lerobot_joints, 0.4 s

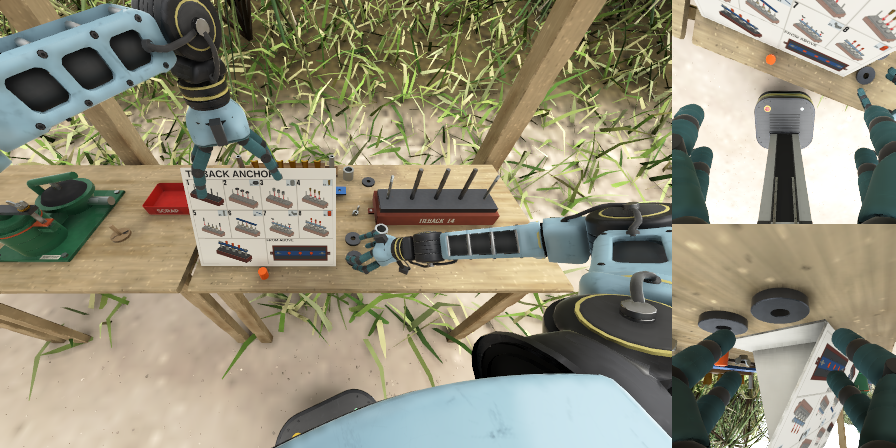R joints 54 73 -99 106 -160 5 136, 473 -242 59, 58 47 -66, -63 78 0, 69, tips 19 -43 131, 19 43 131, -19 43 131, -19 -43 131. L joints 111 8 -94 65 -71 97 -33, 516 7 388, 0 0 -100, 0 -100 0, 112, tips 19 66 131, 19 -66 131, -19 -66 131, -19 66 131. Torso joints 780. Base. Camera 126 -30 675, 59 -23 -77, -36 -93 0
{"right_j1.pos": 53.5, "right_j2.pos": 72.5, "right_j3.pos": -98.7, "right_j4.pos": 106.2, "right_j5.pos": -160.1, "right_j6.pos": 5.5, "right_j7.pos": 136.3, "right_grip.pos": 62, "right_thumb_x.pos": 18.6, "right_thumb_y.pos": -42.9, "right_thumb_z.pos": 131.4, "right_index_x.pos": 18.6, "right_index_y.pos": 42.7, "right_index_z.pos": 131.4, "right_middle_x.pos": -18.6, "right_middle_y.pos": 42.7, "right_middle_z.pos": 131.4, "right_ring_x.pos": -18.6, "right_ring_y.pos": -42.7, "right_ring_z.pos": 131.4, "left_j1.pos": 110.5, "left_j2.pos": 8.2, "left_j3.pos": -94.4, "left_j4.pos": 65.3, "left_j5.pos": -71.0, "left_j6.pos": 97.2, "left_j7.pos": -32.5, "left_grip.pos": 100, "left_thumb_x.pos": 18.6, "left_thumb_y.pos": 66.1, "left_thumb_z.pos": 131.0, "left_index_x.pos": 18.6, "left_index_y.pos": -66.1, "left_index_z.pos": 131.0, "left_middle_x.pos": -18.6, "left_middle_y.pos": -66.1, "left_middle_z.pos": 131.0, "left_ring_x.pos": -18.6, "left_ring_y.pos": 66.1, "left_ring_z.pos": 131.0, "t1.pos": 780.2, "forward.pos": 0.0, "left.pos": 0.0, "turn_left.pos": 0.0}

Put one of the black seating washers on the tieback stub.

{"right_j1.pos": 46.5, "right_j2.pos": 66.1, "right_j3.pos": -92.5, "right_j4.pos": 98.5, "right_j5.pos": -162.0, "right_j6.pos": 4.5, "right_j7.pos": 136.0, "right_grip.pos": 63, "right_thumb_x.pos": 18.6, "right_thumb_y.pos": -43.2, "right_thumb_z.pos": 131.3, "right_index_x.pos": 18.6, "right_index_y.pos": 43.1, "right_index_z.pos": 131.4, "right_middle_x.pos": -18.6, "right_middle_y.pos": 43.1, "right_middle_z.pos": 131.4, "right_ring_x.pos": -18.6, "right_ring_y.pos": -43.1, "right_ring_z.pos": 131.4, "left_j1.pos": 110.5, "left_j2.pos": 8.2, "left_j3.pos": -94.4, "left_j4.pos": 65.3, "left_j5.pos": -71.0, "left_j6.pos": 97.2, "left_j7.pos": -32.5, "left_grip.pos": 100, "left_thumb_x.pos": 18.6, "left_thumb_y.pos": 66.1, "left_thumb_z.pos": 131.0, "left_index_x.pos": 18.6, "left_index_y.pos": -66.1, "left_index_z.pos": 131.0, "left_middle_x.pos": -18.6, "left_middle_y.pos": -66.1, "left_middle_z.pos": 131.0, "left_ring_x.pos": -18.6, "left_ring_y.pos": 66.1, "left_ring_z.pos": 131.0, "t1.pos": 780.2, "forward.pos": 0.0, "left.pos": 0.0, "turn_left.pos": 0.0}
